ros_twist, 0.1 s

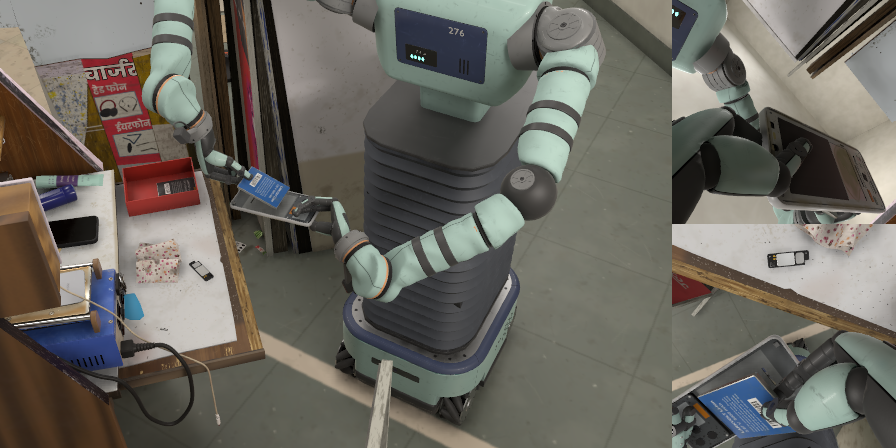R 493 -207 185, -30 87 -40, 5 -40 -92, 0, tips 13 35 104, 14 46 105, 6 38 52. L 489 -103 151, 25 -96 9, 91 20 -37, 0, tips 37 -50 93, 17 -32 101, 4 -25 95. Camera 1336 476 1034, -64 -38 -67, -50 87 -1

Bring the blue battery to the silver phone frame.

right_twist: {linear: {x: -0.001, y: 0.020, z: -0.054}, angular: {x: 0.17, y: 0.11, z: -0.07}}
right_gripper: {position: 0.000}
right_thumb: {thumb_x: 0.000, thumb_y: 0.000, thumb_z: 0.000}
right_index: {index_x: 0.000, index_y: 0.000, index_z: 0.000}
right_middle: {middle_x: 0.000, middle_y: 0.000, middle_z: 0.000}
left_twist: {linear: {x: 0.000, y: 0.000, z: 0.000}, angular: {x: 0.00, y: 0.00, z: 0.00}}
left_gripper: {position: 0.000}
left_thumb: {thumb_x: 0.000, thumb_y: 0.000, thumb_z: 0.000}
left_index: {index_x: 0.000, index_y: 0.000, index_z: 0.000}
left_middle: {middle_x: 0.000, middle_y: 0.000, middle_z: 0.000}
